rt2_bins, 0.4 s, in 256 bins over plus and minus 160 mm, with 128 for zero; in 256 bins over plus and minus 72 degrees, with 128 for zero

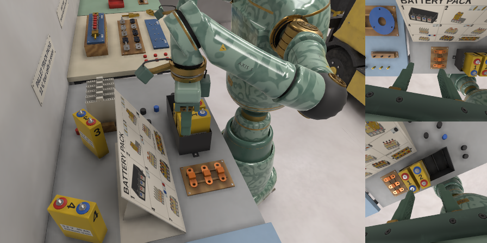R 371 110 350, 0 0 -100, -17 -99 0, 51. L 438 462 383, 1 0 -100, -17 -98 0, 51. Base. Camera 525 878 772, -14 -72 -68, -98 18 1

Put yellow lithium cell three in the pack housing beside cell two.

0 128 128 128 128 128 128 137 128 128 128 128 128 128 137 122 172 104
